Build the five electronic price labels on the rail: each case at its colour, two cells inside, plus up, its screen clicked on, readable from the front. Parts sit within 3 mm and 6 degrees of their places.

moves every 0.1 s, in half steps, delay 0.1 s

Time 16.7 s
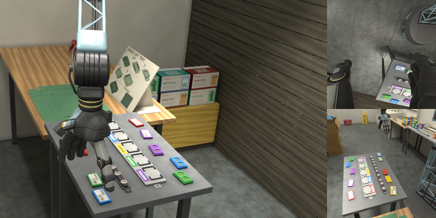C523 R468651490499600500432499573152t500408676i530590678m500590678r470590678e442521585

hold
Ri500503499r500503499
Ri500513494r500513494
Ri500520490r500520490
Ri500527483r500527483
Ri500521485r500521485
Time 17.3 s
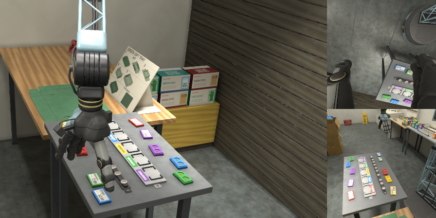C523 R468651490499600500432500574152t500408676i530606671m500590678r470606671e442521585

Ri500514489r500514489
Ri500507494r500507494
hold
hold
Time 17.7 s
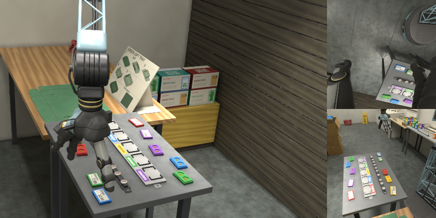C523 R468651490499600500432500574152t500407676i530624658m500590678r470624658e442521585

R505502507500492500500t500504500m500497500
R511508514500480500500t500507500m500493500
R521516527500466500500t500510500m500490500
R533522541500454500500t500510499m500490499
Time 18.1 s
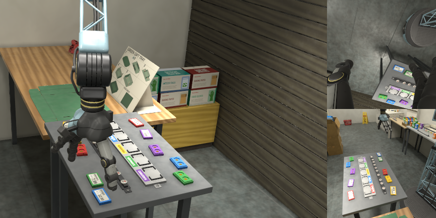C523 R469652492499600500425499566148t500413676i530625657m500584679r470625657e442521585

R540526548500438500500t500509499m500490499
R543530553500424502500t500508500m500490500e502508521
R543530553500418502500t500507500m500490500e502508521
R544530555500416500500t500506500m500489500e502508519
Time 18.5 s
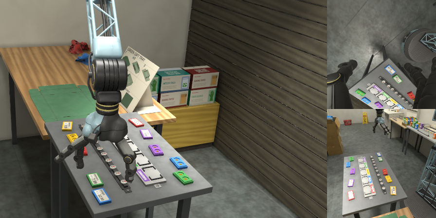C523 R478658502498600500402498522124t500424676i530625657m500571678r470625657e442522589

R543530553500416500500t500507500m500489500
R543530553500414502500t500507500m500489500
R542530555500414502500t500508499m500489500
R544530555500416500500t500509500m500489500
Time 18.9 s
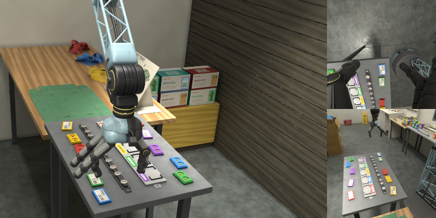C523 R488665513497600499409497458103t500431676i530625657m500558678r470625657e442524592

R543530553498416500500t500509500m500489498
R543530553498416500500t500509500m500489492e502510513
R542530555500416500500t500509500m500489487e502512511
R543530553500416500500t500509500m500489485e501510504
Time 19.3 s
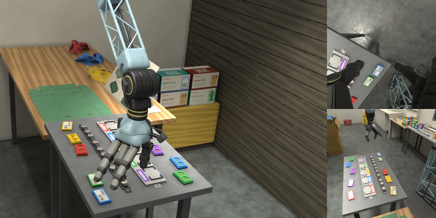C523 R497672525498600497452496412078t500441676i530625657m500542673r470625657e443526594

R543530551498416500500t500509499m500491490e502510500
R541530551498416498500t500510495m500496495e502510500
R543530553500416498500t500511490m500497499
R542530555500416500500t500511486
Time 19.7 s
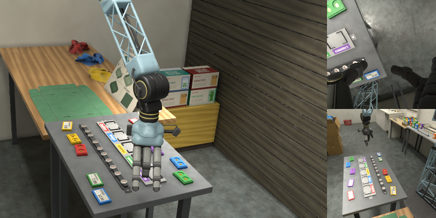C523 R507678536501600496515495401056t500453673i530625657m500532660r470625657e443529595

R543530553498416500500t500510486
R543530553498416498500t500507494m500498500
R543530553500416498500t500503502i500496503m500490496r500496503
R543530553500416498500t500495504i500501500m500501500r500501500
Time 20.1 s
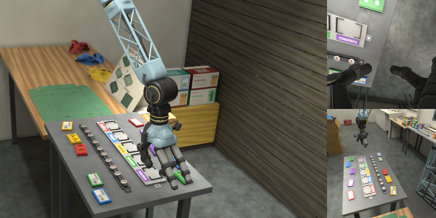C523 R516685548503600496571495430042t500465659i530624657m500530660r470624657e444533594

R541530551500416498500t500499498i500501499m500503501r500501499
R543530553500416498500t500502496
R543530553500416498500t500506497i500498502m500491497r500498502e505542487
R543530553500416498500t500511496i500494505m500481491r500494505e503544486
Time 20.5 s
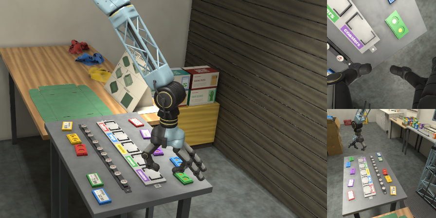C523 R526692560505600499599495487042t500465659i530624657m500530660r470624657e445540590

R543526553500422498500t500500499i500501500m500502500r500501500e502546488
R545520553503434496500t500499500e503550496
R544516555502450498500t500496501m500512505e501552504
R546512558500464498500
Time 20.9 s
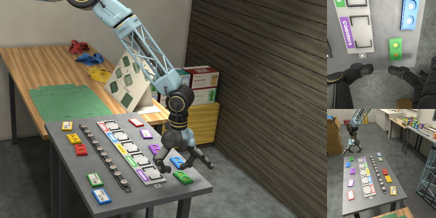C523 R536697571506600503591494540036t500468658i530624657m500528659r470624657e446551589

R541516551500478498500
R532528537
R518532522
R506526509
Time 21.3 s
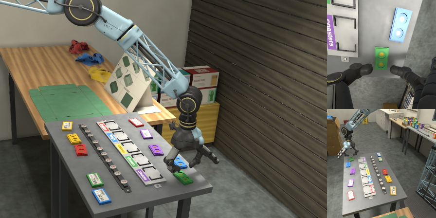C523 R543702581505600503585494553040t500467658i530625657m500530660r470625657e445565591

R502514502
hold
hold
hold
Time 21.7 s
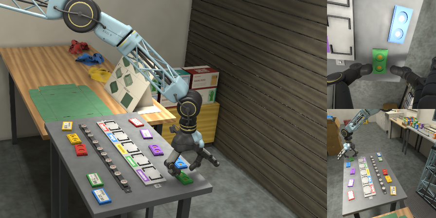C523 R544704582506600503585493552040t500467658i530625657m500530660r470625657e445570591

hold
R496506501
R492512500
R494518501
R498520500
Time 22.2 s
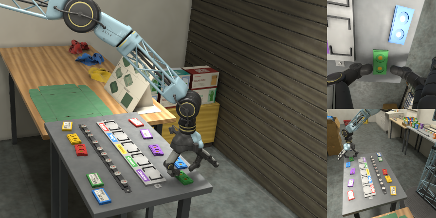C523 R543706582506600503585493552040t500467658i530625657m500530660r470625657e445570591

R498518500
R500512500t500504500m500498500
R500508502t500508500m500495500
R500506500t500507500
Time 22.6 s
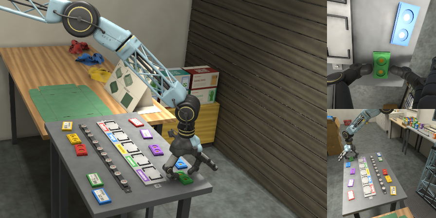C523 R543709582506600503585493552040t500467658i530625657m500530660r470625657e444574590

R502502500m500495500
Rt500499499i500499501m500497498r500499501
Rt500499499i500495504m500496498r500495504
Ri500494505r500493506
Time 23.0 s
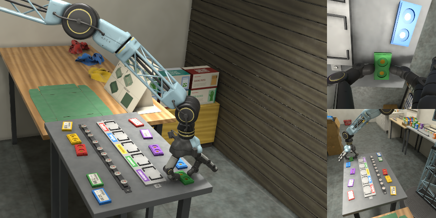C523 R543710582506600503585493552034t500472659i530624657m500528661r470624657e444576590

R498492500t500501499i500493506m500496499r500493506
R495480503t500502499i500492506r500493505
R484462511500502500500
R466456520500504500500
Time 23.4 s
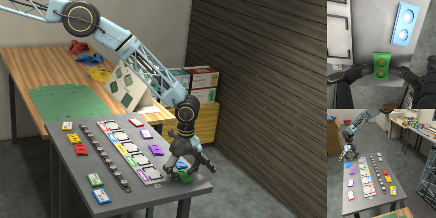C523 R543708582506600503585493552034t500470658i530617664m500527660r470616664e445572591

R445464532500504500500i500497502r500497502
R427484543500504502500
R417496549
R414498553500504502500
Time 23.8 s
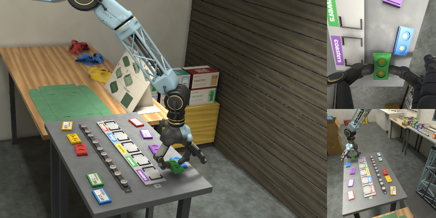C523 R532702588507600504586492550034t500470658i530612667m500527660r470612667e446551597

R412498554
R413500550500504502500
R420504548500504502500
R431508540500504502500
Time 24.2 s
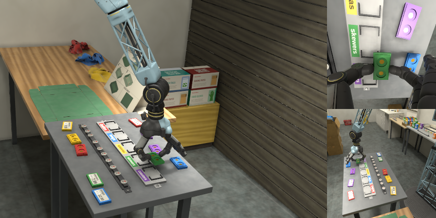C523 R513702600507600503588492547034t500470658i530611667m500527660r470611667e444537605

R452512527
R475516515
R491512506
hold
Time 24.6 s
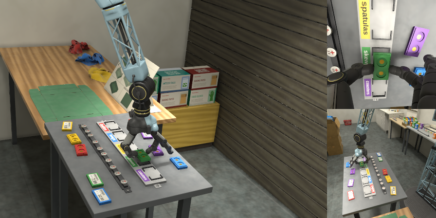C523 R502704606507600503589493546034t500470658i530611668m500527660r470611667e443534609

hold
R498504502
R498510502
R500512502
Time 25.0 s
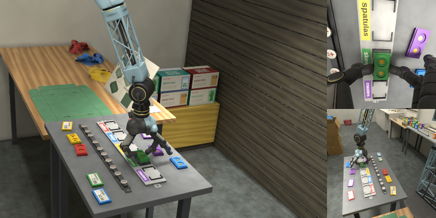C523 R502705607506600503589493546034t500470658i530611668m500527660r470611667e443534609

R500512502m500497499
R498510500t500501500m500499500
R500506500t500499500m500501500
hold
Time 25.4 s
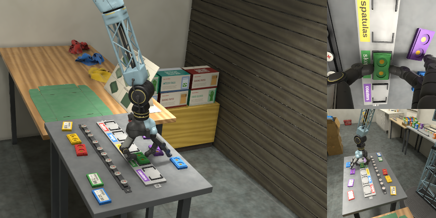C523 R502708607506600503589493546034t500470658i530611668m500527660r470611667e443537609

R500500500t500498500m500501500
R500490500t500498500m500502500e497490507
R504478501t500497500m500503500
R524472503t500498500i500507495r500506495
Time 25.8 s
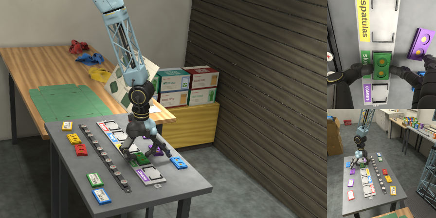C523 R502707607506600503589493546036t500469658i530611668m500528660r470611667e443536609

R549474501500502500500i500510493r500510493
R577484503i500510492r500510492
R595494504500502502500i500507494r500507494
R603500506500504502500r500504496
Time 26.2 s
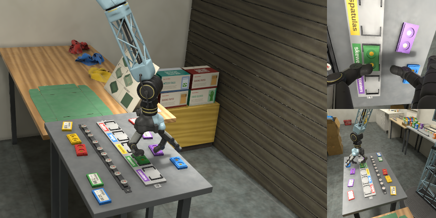C523 R512702607506600503589493545040t500467658i530621660m500531661r470620661e443537611

R603502506i500503497
R591506503498502500500i500503497r500502499
R575512502
R548516503500502498500i500503497
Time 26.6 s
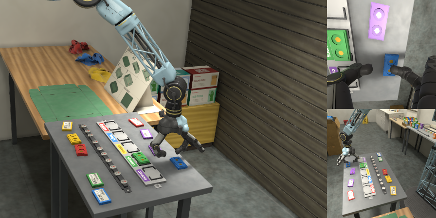C523 R531702608504600502590495543041t500467658i530619662m500531661r470624657e444556611

R522518500i500503497
R508512500i500503497
Ri500503497
Ri500504496
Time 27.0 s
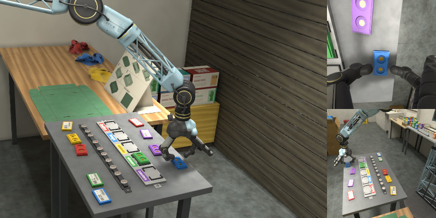C523 R540706608504600502590495542041t500467658i530617664m500531661r470625657e444568609

hold
Ri500506495
R500508500
R498518500500502500500
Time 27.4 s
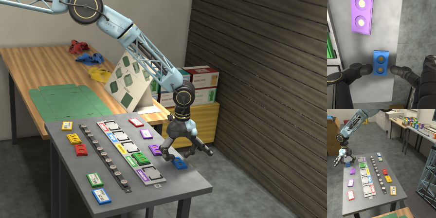C523 R540706608505600502590495542041t500467658i530616665m500531661r470625657e444568609

R498520498i500505496
R500514498t500502500i500507494m500498499
R500508500t500506500m500494499
R498504502m500495500
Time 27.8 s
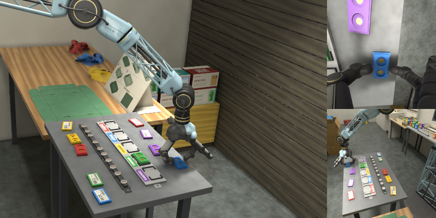C523 R540709608505600502591495541040t500467658i530621660m500531660r470625657e443572608

Rm500495500
R500500500t500498500m500495500
Rt500499499m500498499
R500500500t500500499i500497503m500498499r500497503
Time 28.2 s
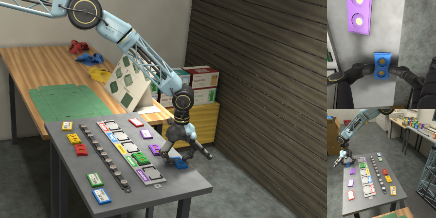C523 R540710608505600502591495542031t500471658i530625657m500525660r470625657e443572608

R498492502t500503499i500495505m500498499r500495505
R495480503i500494505r500494505
R481464515i500495504r500495504
R460458527500498500500
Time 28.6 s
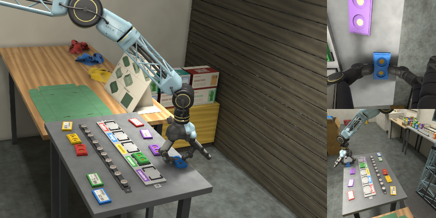C523 R539708609505600502591495542031t500470658i530619662m500525660r470619662e444569609

R438468545
R418488557500498500500i500502498r500502498
R410498564e482428562
R410498564500498502500
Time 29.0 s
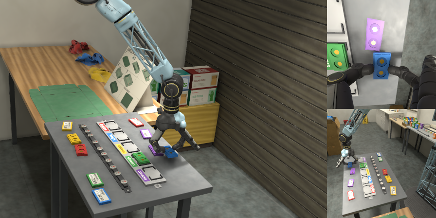C523 R527702618506600503590494543031t500471658i530613666m500525660r470613666e443550617

R410500564
R410500564498498502500
R410500564
R410500566500498502500
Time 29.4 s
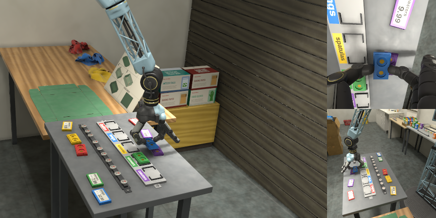C523 R507702632506600502590494544031t500471658i530611668m500525660r470611668e438538629

R410500564
R413500563500498502500
R422502556
R434508548500498502500
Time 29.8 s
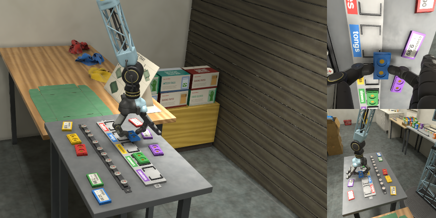C523 R490702644506600502589494545031t500471658i530611668m500525660r470611668e433530640

R455512532
R477516516
R491510504
hold
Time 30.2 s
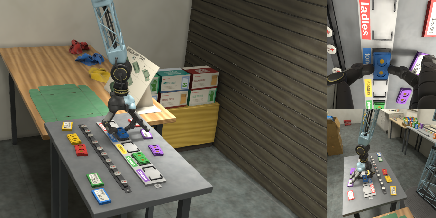C523 R478705653505600502589495546031t500471658i530611668m500525660r470611668e430529645

hold
hold
R502502500500498500500
R504504503
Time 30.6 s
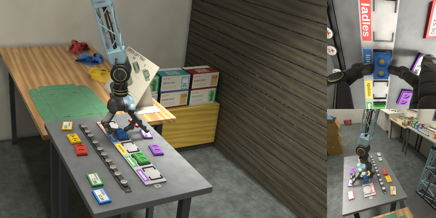C523 R477705653505600502589495546031t500471658i530611668m500525660r470611668e430529645

R502508502
R500510500500500498500i500504497r500504497
R500508500t500501500i500502499m500499500r500502499
R500506500t500499500i500501500m500501500r500501500
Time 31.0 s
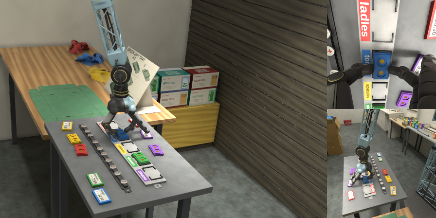C523 R478707654505600502588495547031t500471658i530611668m500525660r470611668e430531646

hold
R500500500t500498500m500502500
R500488500t500498500i500502499m500503500r500502499
R494478497t500496500i500507495m500505500r500507495
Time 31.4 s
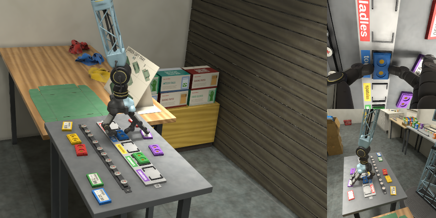C523 R478707654505600502588494547033t500470658i530611668m500526660r470611668e431531645

R479474482500504500500t500498500i500508494r500508494
R461476462500508500500i500509493r500509493
R444486442500508500500i500507494r500507494
R430494430500508502500i500505495r500505495
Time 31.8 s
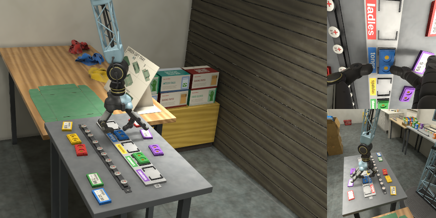C523 R475703651506600502589494545040t500467658i530618663m500530660r470618663e431525642

R423500424500510502500
R425500424500510502500i500502498r500502498
R423500424500508502500
R424502428500508502500
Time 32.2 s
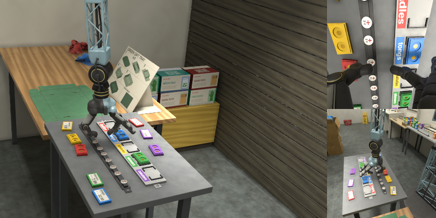C523 R458702634506600502592494538040t500467658i530624657m500531660r470624657e435519628

R433506436500510502500
R445512447500508502500e518510428
R464516467e514518448
R481518482500502500500e511520476
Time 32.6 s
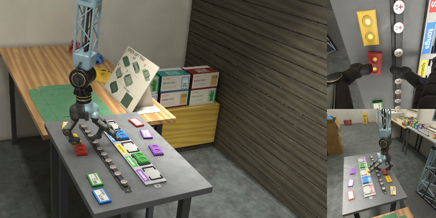C523 R443703621505600501595494532040t500467658i530625657m500531660r470625657e439519611

R493512495
hold
hold
hold
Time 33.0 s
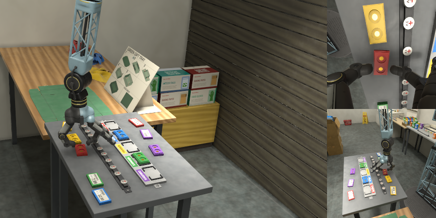C523 R441706618505600502595494531040t500467658i530625657m500531660r470625657e440521608

hold
R500512500
R500522500
R500520500
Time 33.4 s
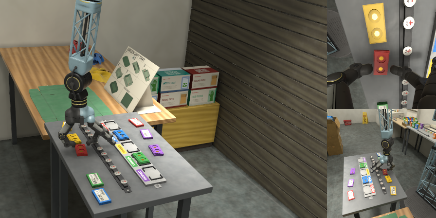C523 R441707618505600501595494531040t500467658i530625657m500531660r470625657e441522608

R500514502t500502500m500498500
R500508502t500506500m500495500
R500506500
Rm500495500
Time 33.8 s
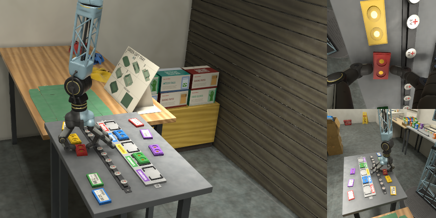C523 R441710618505600501595495531037t500469658i530625657m500529660r470625657e441526608

Rt500499499m500499499
Rt500500499i500496504m500496498r500496504
R500498500i500493506r500493506
R500490502i500493506r500493506
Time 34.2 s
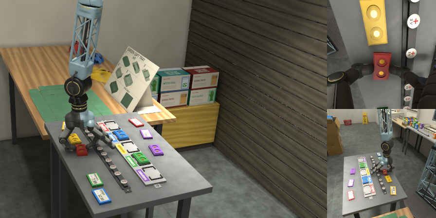C523 R441710618505600501595494531034t500470658i530624657m500527660r470624657e442526608

R501480504t500502499
R508464520500498500500i500495503r500495503
R519454540500496500500i500496503r500496503
R529468571500494500500i500496503r500496503
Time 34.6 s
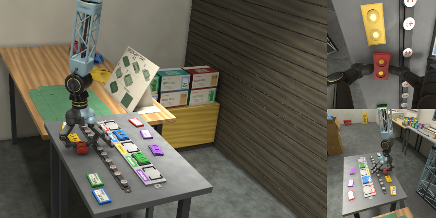C523 R442706620505600502595494532034t500470658i530616664m500527660r470616664e440522610

R537488593500492500500i500496503r500496503
R543498604500492500500
R543500604500492500500
R542500602498492500500
